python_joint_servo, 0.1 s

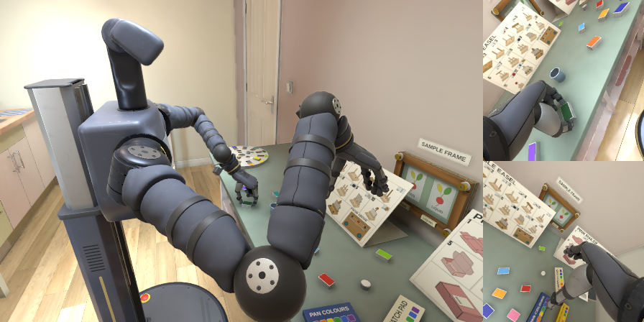R joints 70 58 -41 116 64 -98 44, 521 -283 291, 0 0 -100, 100 0 0, 96, tips 15 -12 123, 21 106 124, 4 106 125, -13 107 122, -28 104 102. L joints 68 60 -101 135 27 -56 62, 391 140 20, 0 0 -100, -85 52 0, 21, tips 15 -21 124, 15 -71 125, 6 -43 74, -10 -40 66, -21 -39 59. Torso joints 571. Base. Camera 158 -736 604, 21 89 -41, 97 -24 -2
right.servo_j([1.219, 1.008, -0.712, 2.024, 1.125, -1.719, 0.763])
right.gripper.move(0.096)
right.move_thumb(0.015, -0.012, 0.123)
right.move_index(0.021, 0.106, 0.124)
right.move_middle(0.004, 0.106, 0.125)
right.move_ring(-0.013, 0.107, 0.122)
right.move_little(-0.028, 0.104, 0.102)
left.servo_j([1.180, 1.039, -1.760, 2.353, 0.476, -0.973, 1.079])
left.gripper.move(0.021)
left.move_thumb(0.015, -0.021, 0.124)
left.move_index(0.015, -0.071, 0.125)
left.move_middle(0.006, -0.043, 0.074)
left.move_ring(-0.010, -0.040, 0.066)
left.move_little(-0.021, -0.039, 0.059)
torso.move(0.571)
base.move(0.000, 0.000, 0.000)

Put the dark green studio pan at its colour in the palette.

right.servo_j([1.219, 1.009, -0.711, 2.025, 1.126, -1.719, 0.764])
left.servo_j([1.213, 1.064, -1.740, 2.381, 0.527, -0.995, 1.070])
left.gripper.move(0.005)
left.move_thumb(0.016, -0.035, 0.122)
left.move_index(0.017, -0.059, 0.122)
left.move_middle(0.006, -0.043, 0.071)
left.move_ring(-0.010, -0.040, 0.063)
left.move_little(-0.021, -0.040, 0.056)
